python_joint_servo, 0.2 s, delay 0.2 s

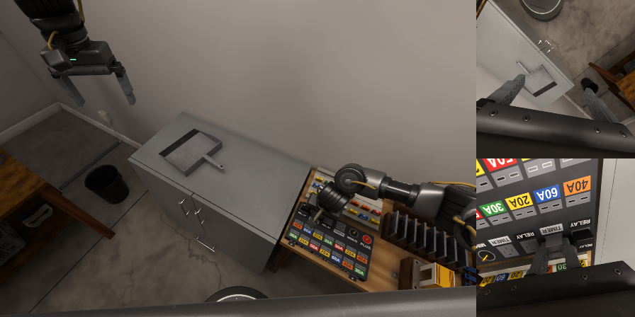R joints 43 44 -77 96 -66 -46 164, 438 -329 44, 18 -12 -98, 55 83 0, 27. L joints 132 28 -129 93 -72 36 148, 552 288 508, 0 0 -100, 0 100 0, 110. Torso joints 917. Base. Camera 126 -4 806, 62 -3 -79, -5 -100 0
right.servo_j([0.754, 0.765, -1.343, 1.683, -1.159, -0.805, 2.854])
right.gripper.move(0.027)
left.servo_j([2.307, 0.484, -2.255, 1.620, -1.252, 0.622, 2.583])
left.gripper.move(0.110)
torso.move(0.917)
base.move(0.000, 0.000, 0.000)

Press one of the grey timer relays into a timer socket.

right.servo_j([0.754, 0.767, -1.342, 1.697, -1.160, -0.817, 2.863])
right.gripper.move(0.042)
left.servo_j([2.308, 0.489, -2.254, 1.627, -1.251, 0.619, 2.585])
